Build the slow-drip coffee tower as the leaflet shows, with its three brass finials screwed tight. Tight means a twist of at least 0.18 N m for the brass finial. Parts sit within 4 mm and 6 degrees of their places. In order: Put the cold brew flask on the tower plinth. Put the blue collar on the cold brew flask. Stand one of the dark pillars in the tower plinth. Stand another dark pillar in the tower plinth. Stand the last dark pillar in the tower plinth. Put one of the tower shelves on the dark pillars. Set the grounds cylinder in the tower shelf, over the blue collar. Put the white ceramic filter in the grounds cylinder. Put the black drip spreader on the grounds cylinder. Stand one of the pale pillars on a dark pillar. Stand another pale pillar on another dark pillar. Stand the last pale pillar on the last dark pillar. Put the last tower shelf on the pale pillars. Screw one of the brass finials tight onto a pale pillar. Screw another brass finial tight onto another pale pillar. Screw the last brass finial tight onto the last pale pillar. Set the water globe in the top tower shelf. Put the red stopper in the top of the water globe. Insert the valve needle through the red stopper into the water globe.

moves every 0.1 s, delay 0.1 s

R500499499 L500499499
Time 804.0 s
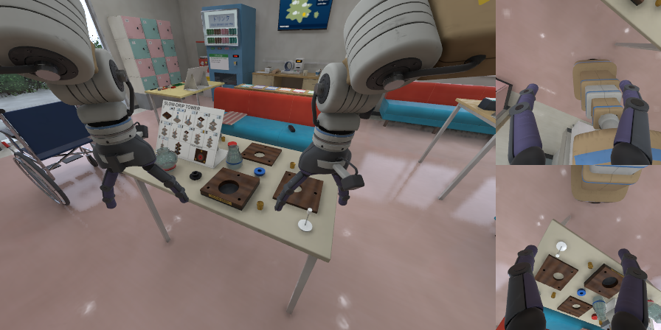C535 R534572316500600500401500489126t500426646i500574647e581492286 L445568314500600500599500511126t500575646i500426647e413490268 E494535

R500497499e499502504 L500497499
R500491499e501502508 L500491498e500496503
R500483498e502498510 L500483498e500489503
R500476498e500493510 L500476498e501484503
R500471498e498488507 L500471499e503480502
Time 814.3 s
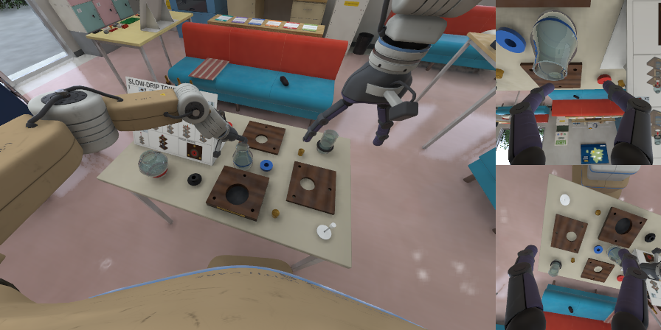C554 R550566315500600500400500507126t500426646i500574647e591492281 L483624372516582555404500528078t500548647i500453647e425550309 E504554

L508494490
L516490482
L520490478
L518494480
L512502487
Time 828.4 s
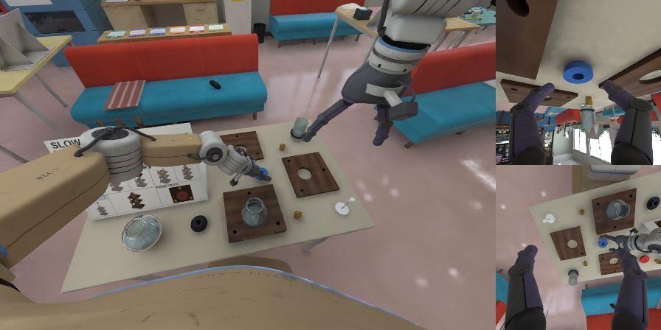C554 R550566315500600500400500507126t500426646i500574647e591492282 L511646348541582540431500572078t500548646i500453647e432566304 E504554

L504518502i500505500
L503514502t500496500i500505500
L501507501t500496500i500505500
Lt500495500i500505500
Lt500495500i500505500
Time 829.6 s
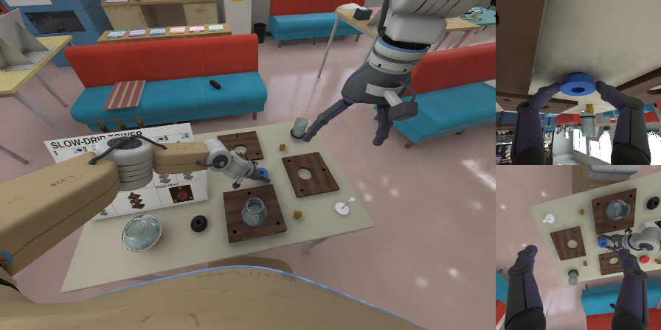C554 R550566315500600500400500507126t500426646i500574647e591492282 L512653350541582540431500572051t500534646i500466647e437570302 E504554

Li500533488
Lt500475492i500535487
L500493499e502494503
L500485499
L499475496500501500500
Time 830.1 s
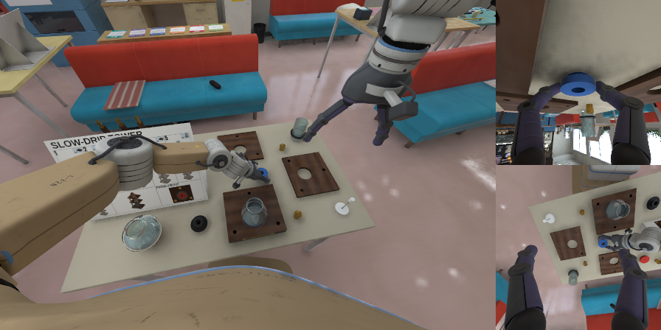C554 R550566315500600500400500507126t500426646i500574647e591492282 L512653350541582540431500572048t500532646i500468646e437569302 E504554

L497468490500503500500
L495460479500505500500
L493454466499506500500
L491452455499507500500
L490455450500507500500e480477506
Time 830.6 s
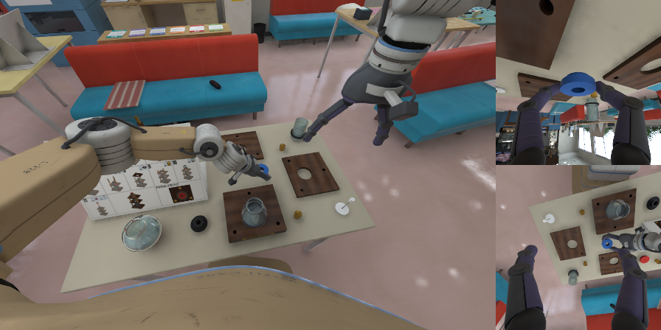C554 R550566315500600500400500507126t500426646i500574647e591492281 L511636342544582537435500576048t500532646i500468646e428561306 E504554

L489457445500508500500
L489462444499508500500
L490469447499508501500
L491478453499507501500
L494492464499506501500
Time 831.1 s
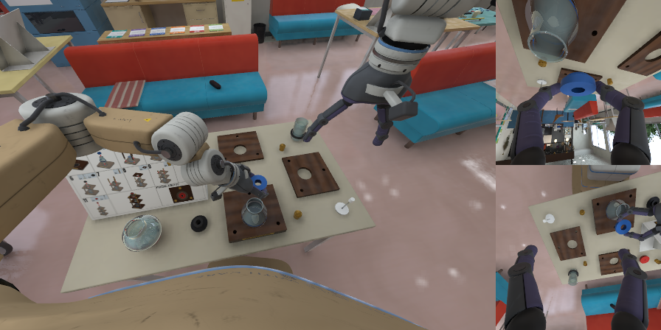C554 R550566315500600500400500507126t500426646i500574647e591492282 L506616315549581532446500584048t500532646i500468646e421550309 E504554

L495504473499505500500
L497512484499504500500
L498514493
L499511497
L500504498
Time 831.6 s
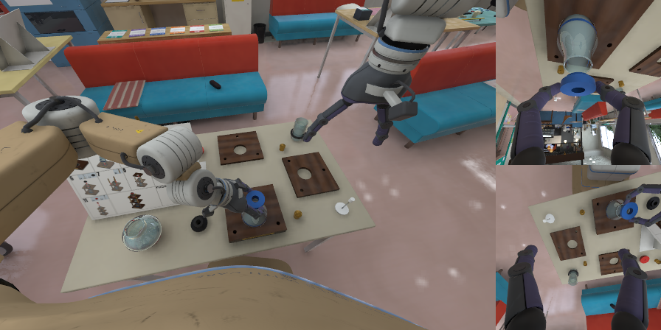C554 R550566316500600500400500507126t500426646i500574647e591492282 L504618304551582527452500588048t500532646i500468646e420553308 E504554

hold
hold
L500499499
L500504499501500500500e498502500
L500509500
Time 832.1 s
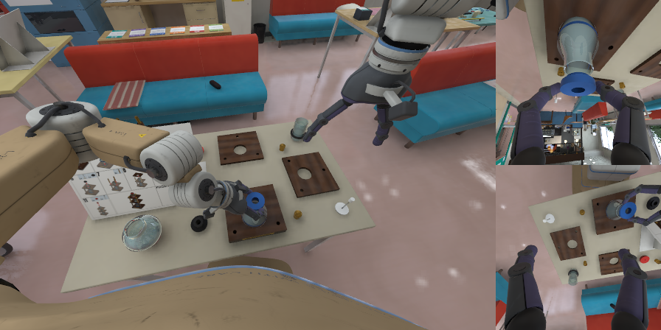C554 R550566315500600500400500507126t500426646i500574647e591492282 L504620304551582527452500588048t500532646i500468646e420555308 E504554

L500511500
L500510499501500501500
L499509498
L499508498
L499505498
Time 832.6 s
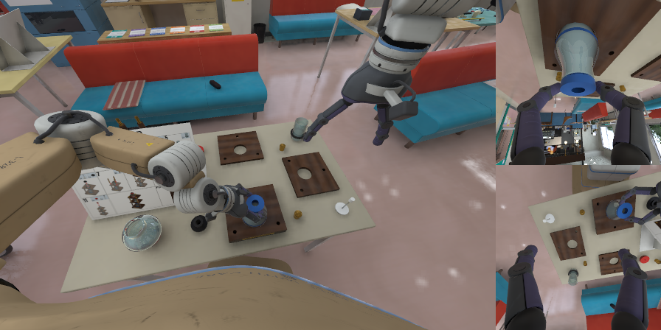C554 R550566315500600500400500507126t500426646i500574647e591492282 L504625304550582528452499588048t500532646i500468646e420558307 E504554

L500501499
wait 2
L500499499t500487497i500518496
L500498499500500500500t500501500i500501500
Lt500502500i500498500
Lt500504500i500496500
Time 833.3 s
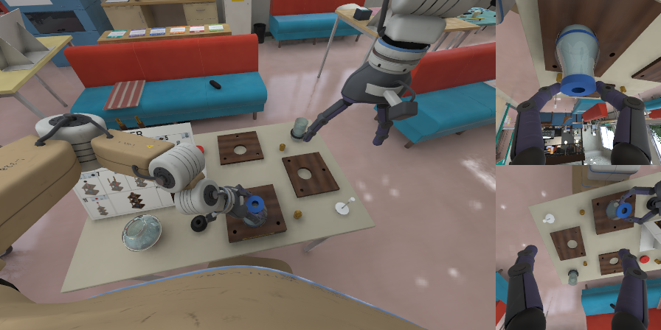C554 R550566316500600500400500507126t500426646i500574647e591492282 L504626304550582528452499588051t500534646i500467646e419560306 E504554

Lt500509500i500490500
L499497499t500511500i500489500
L497491498t500507500i500493500
L495484497
L491478500500498499500
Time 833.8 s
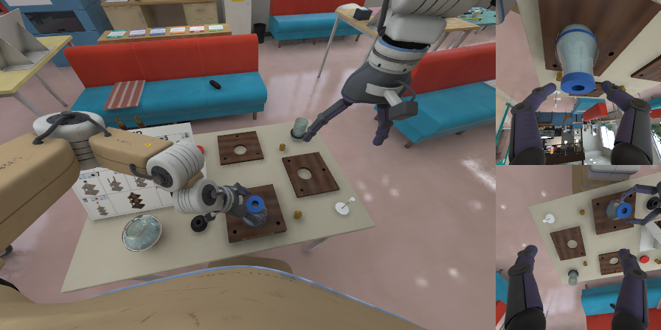C554 R550566315500600500400500507126t500426646i500574647e591492282 L503624303550582528452499588072t500545646i500456646e419559306 E504554

L485475505499495500500
L475472513499489500500
L466468521500484500500
L459467528500481500500e476453499
L455466533500479501500e473448496
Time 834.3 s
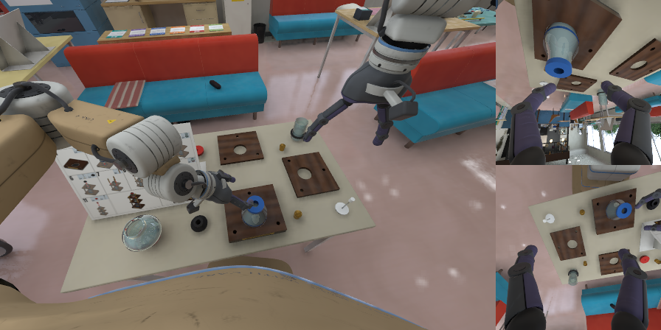C554 R550566315500600500400500507126t500426646i500574647e591492282 L491610310546581536438500579072t500545646i500456646e414546308 E504554

L453466534500478501500e472447490
L454467534500478501500e469456485
L452467534499478501500e468463481
L453467534500479500500e470466478
L453469534500480500500
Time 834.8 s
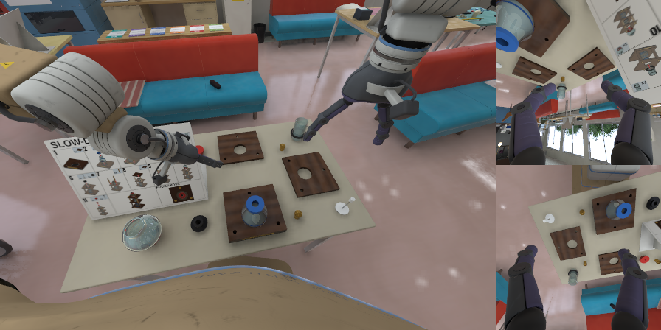C554 R550566315500600500400500507126t500426646i500574647e591492282 L467594328529582550413500550072t500545646i500456646e399522303 E504554

L453470535500480501500
L452472535500481501500e480483480
L450474536501482501500e482486481
L449482537501483500500e485496486
L448490539500483501500
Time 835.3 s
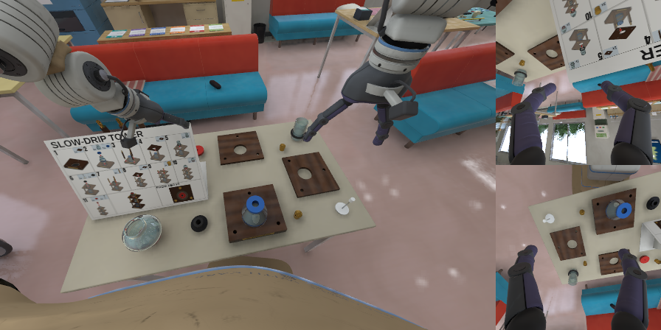C554 R550566315500600500400500507126t500426646i500574647e591492282 L441580347511582557402500519072t500545646i500456646e386512291 E504554

L448500540500485501500
L449507540501486501500
L450513539501487501500
L450516538501488501500
L450519537501489501500
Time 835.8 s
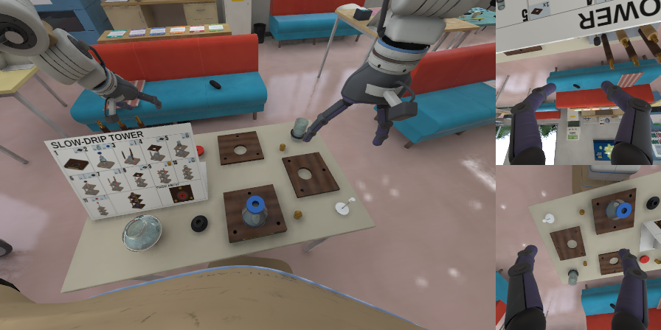C554 R550566315500600500400500507126t500426646i500574647e591492282 L414583368497582556400500493072t500545646i500456646e381517289 E504554

L451520537501490501500
L457521533501492501500
L463522527501493501500
L475521518501495501500
L487519510
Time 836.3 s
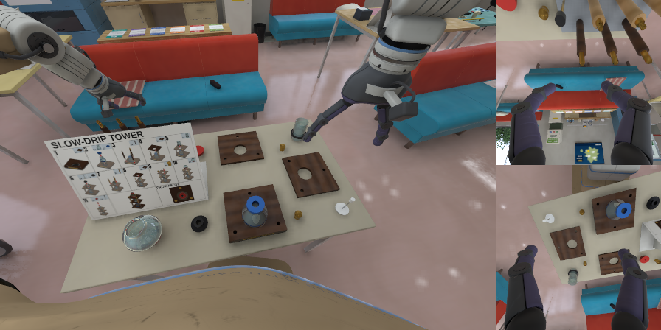C554 R550566315500600500400500507126t500426646i500574647e591492281 L391595385488583555402500478072t500545646i500456646e385525294 E504554

L496516503501499501500
L500512500
L502506499
L502502499501500500500
hold
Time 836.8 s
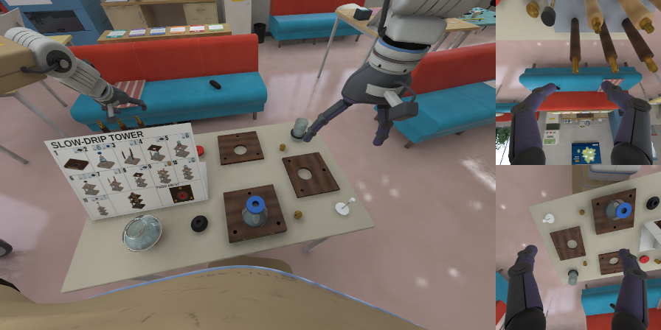C554 R550566315500600500400500507126t500426646i500574647e591492281 L388601387486582555403500477072t500545646i500456646e386530296 E504554

hold
L501498498
hold
L502498498
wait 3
L503509497t500488500i500512500
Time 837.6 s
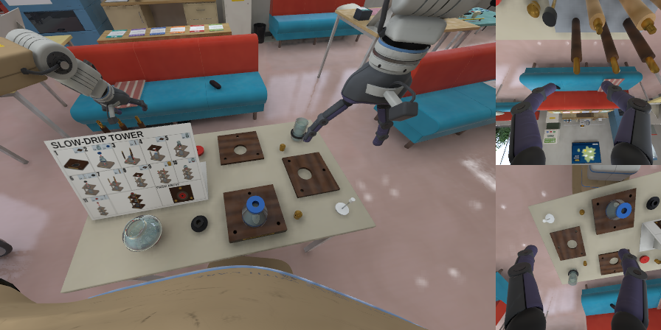C554 R550566315500600500400500507126t500426646i500574647e591492281 L389601387487582556403500477072t500545646i500456646e386530296 E504554

L504521496
L503530496t500488500i500512500
L501530498t500497499i500505499
L501526498t500489498i500516497e507512505
L501519498t500496499i500505499e507509505
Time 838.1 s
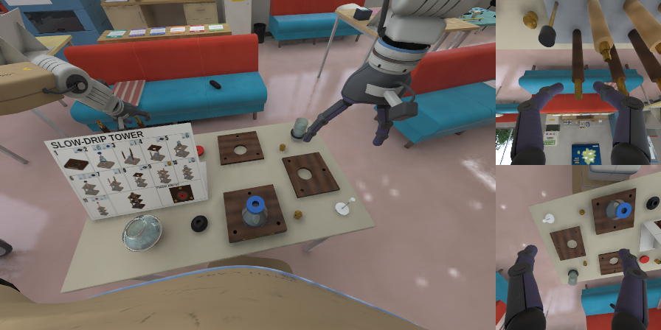C554 R550566315500600500400500507126t500426646i500574647e591492281 L389614386486582555403500476046t500532646i500469646e387536297 E504554

L501510498t500490498i500514497e504507502
Lt500504502i500494502
Lt500505502
hold
Lt500495500i500504500
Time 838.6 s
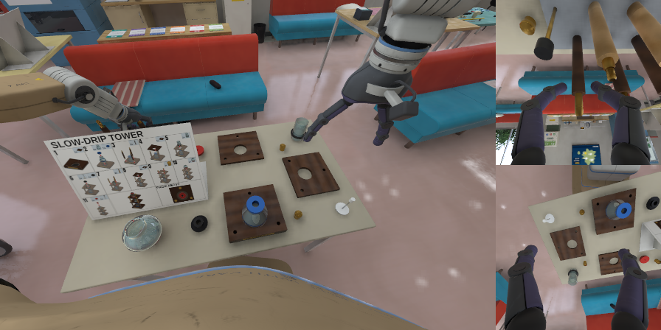C554 R550566315500600500400500507126t500426646i500574647e591492281 L390618386487582556403500477040t500529646i500473646e388538297 E504554

Lt500494500i500505500
Lt500494500i500505500
Lt500495500i500505500
Lt500494500i500505500
Lt500494500i500505500
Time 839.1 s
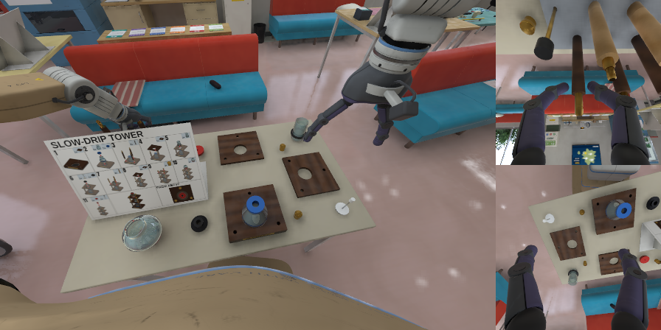C554 R550566315500600500400500507126t500426646i500574647e591492281 L390618386487582556403500477027t500522646i500478647e388538297 E504554

Lt500494500i500505500
Lt500494500i500505500
Lt500496498i500506498
Lt500488494i500519492
Lt500481490i500530485
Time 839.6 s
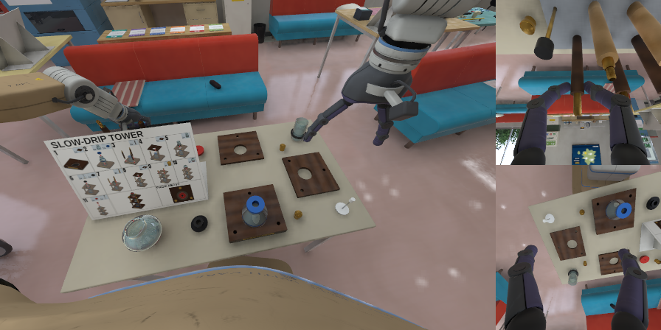C554 R550566315500600500400500507126t500426646i500574647e591492281 L389618386487582556403500477018t500516646i500482647e388538297 E504554

Lt500478489i500532483
hold
hold
L501490499
L501482499
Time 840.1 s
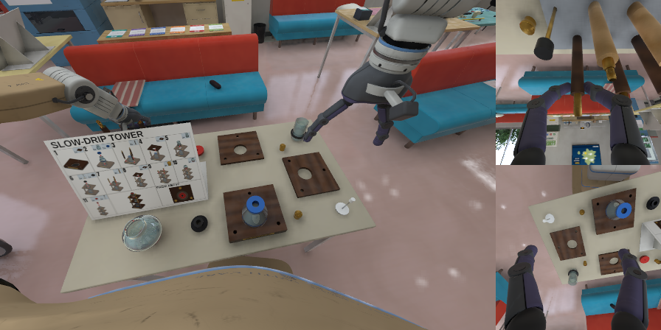C554 R550566315500600500400500507126t500426646i500574647e591492281 L390618386487582556403500477015t500515645i500483646e388538297 E504554

L501477498
L503477499
L509474504500504500500
L519472508499509500500
L533468509498516500500
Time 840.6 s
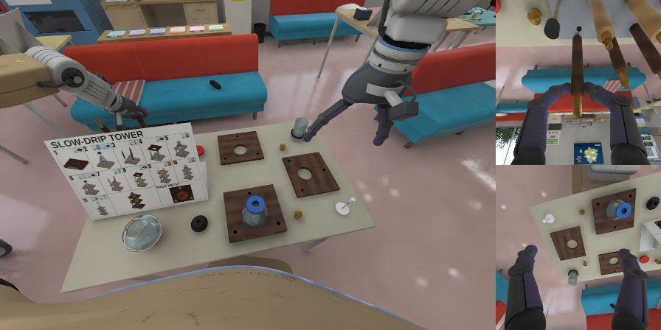C554 R550566315500600500400500507126t500426646i500574647e592492281 L392607388489582556402500480015t500515645i500483646e387533297 E504554

L546467505498521500500
L557469498499524500500
L562474490499525500500
L563480484499524500500e510485503
L563485480499523500500
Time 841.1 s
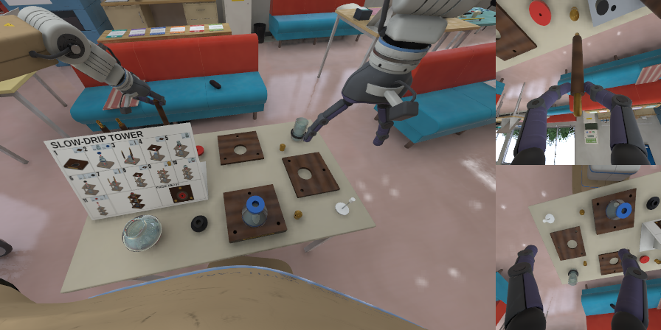C554 R550566315500600500400500507126t500426646i500574647e591492281 L418593388510583554402500519015t500515645i500483646e391525299 E504554

L564490475500523500500
L562493473500521499500
L560495470500520499500
L561496467500519499500
L558499464500519499500e512498506
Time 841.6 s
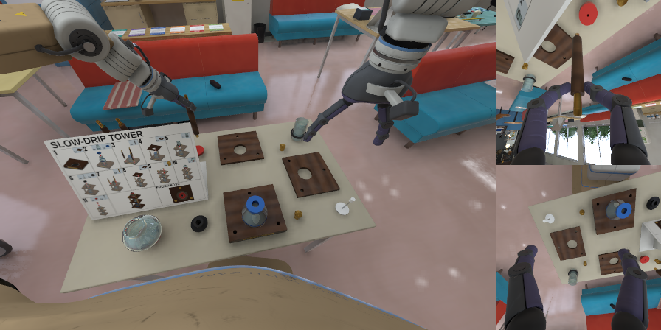C554 R550566315500600500400500507126t500426646i500574647e591492281 L450589375529583547416499554015t500515645i500483646e395521300 E504554

L557501460500519499500e513497506
L553502459500517499500e513499506
L553504456500516499500e517502508
L552504455500516499500e520503509
L551504454500515499500e523501509
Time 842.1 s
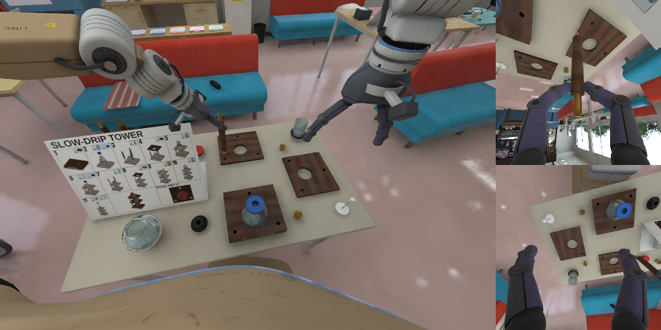C554 R550566315500600500400500507126t500426646i500574647e591492282 L479591354543583536436500577015t500515645i500483646e401520303 E504554

L550504454501514499500
L550505452501514499500
L548505452500513499500
L547506451500512499500
L546507449500511499500e539504506
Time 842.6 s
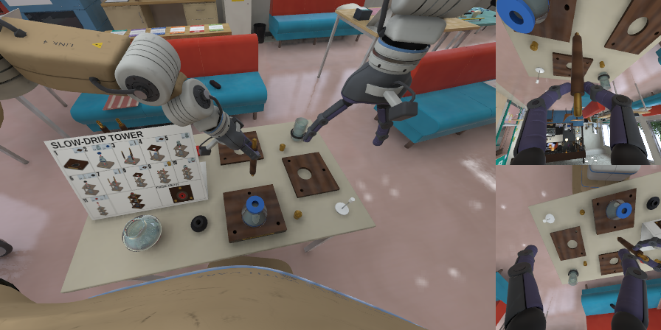C554 R550566315500600500400500507126t500426646i500574647e591492282 L505595330551582526457499590015t500515645i500483646e415521307 E504554

L542509448500510499500e539505504
L534513447500510499500e537507502
L525516448500509500500
L515518455499507500500
L508519464499505500500
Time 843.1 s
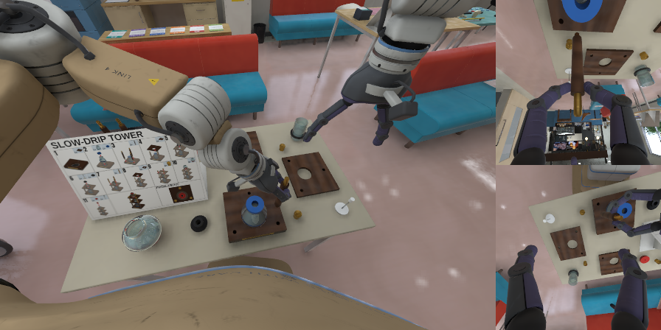C554 R550566315500600500400500507126t500426646i500574647e591492282 L523602304555582516473499596015t500515645i500483646e435523309 E504554

L503517479500503500500
L500514490
L499508497500501500500
hold
hold
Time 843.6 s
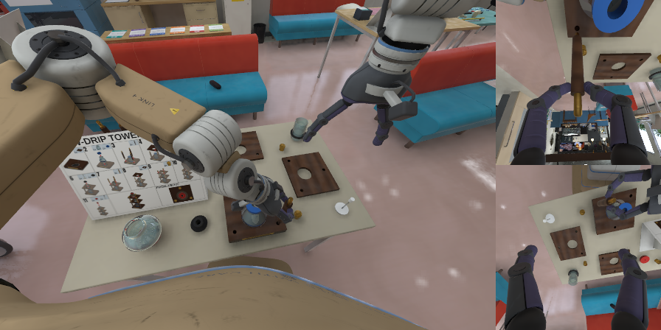C554 R550566315500600500400500507126t500426646i500574647e591492282 L525609296556582514477500597015t500515645i500483646e441530309 E504554

hold
hold
hold
L498499500
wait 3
L498503499
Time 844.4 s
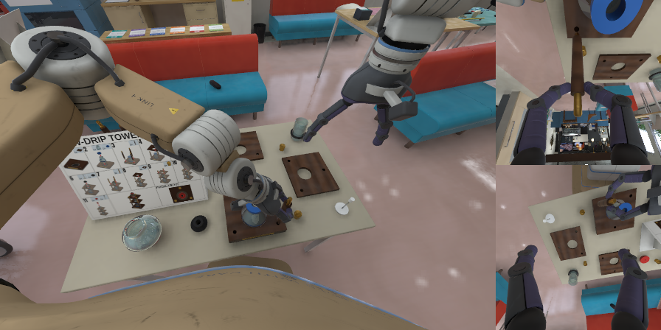C554 R550566315500600500400500507126t500426646i500574647e591492282 L524609297556582514477500597015t500515645i500483646e440530310 E504554

L497508499499500500500
L497510500
L498508500499500500500
L499507499
L499506499
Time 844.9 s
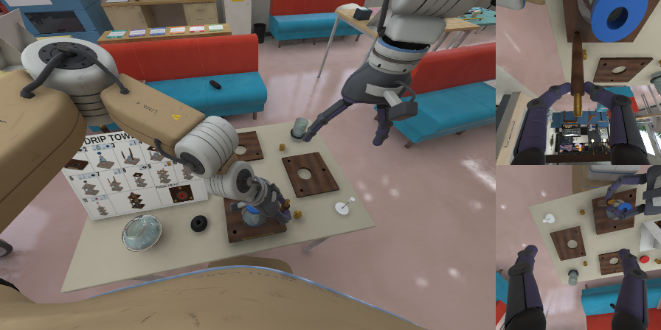C554 R550566315500600500400500507126t500426646i500574647e591492282 L524613297556582513477501597015t500515645i500483646e439534310 E504554

L499504499
hold
hold
L499497499
L499492499
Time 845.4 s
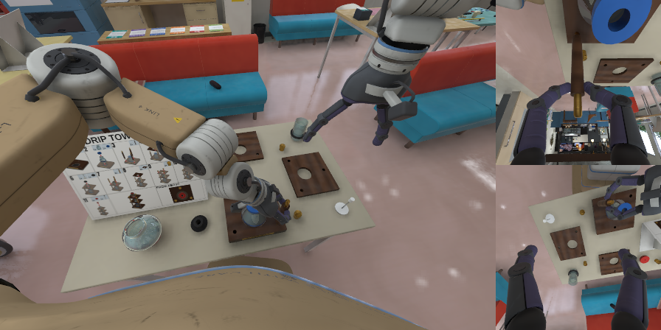C554 R550566316500600500400500507126t500426646i500574647e591492282 L524614297556582513477501597015t500515645i500483646e439535310 E504554

L500492498
hold
hold
hold
L499501500
L500504500
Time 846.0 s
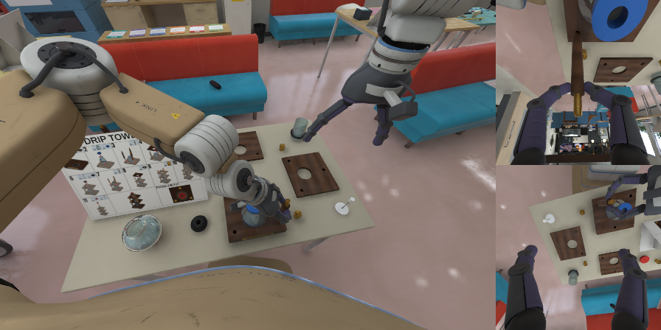C554 R550566315500600500400500507126t500426646i500574647e591492282 L524612297556582512477501597015t500515645i500483646e439533310 E504554

L500506500
L499506499
hold
L499500499
hold
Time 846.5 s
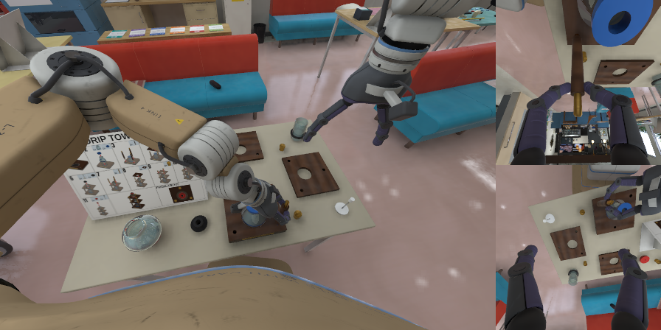C554 R550566315500600500400500507126t500426646i500574647e591492282 L524615297556582512477501597015t500515645i500483646e439536310 E504554

hold
L499503499e499501501
L499506499e500503500
L499508499
L500507499
L499504499
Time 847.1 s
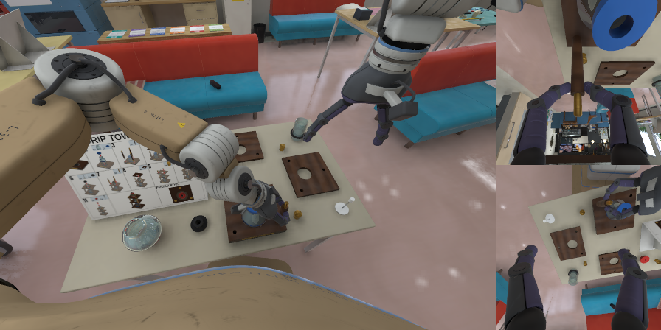C554 R550566315500600500400500507126t500426646i500574647e591492282 L524618297556582512477501597015t500515645i500483646e439537310 E504554

hold
hold
hold
L500499499t500489496i500517494
Lt500501500i500501500
L499498499t500502500i500498500
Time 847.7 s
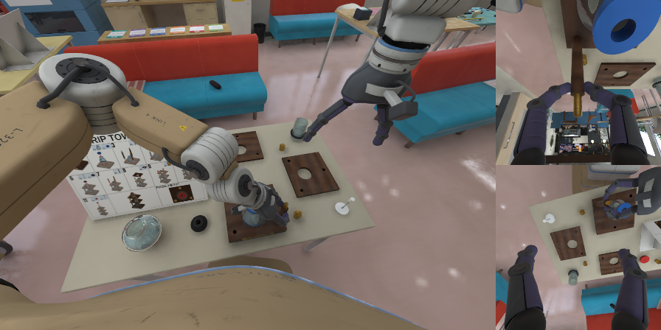C554 R550566315500600500400500507126t500426646i500574647e591492282 L524619297556582512477501597016t500515645i500483646e439538310 E504554

L498497499t500504500i500496500
L497491498t500511500i500490500
L495484497t500516500i500485500
L494480497t500512500i500490500
L494480498501500500500
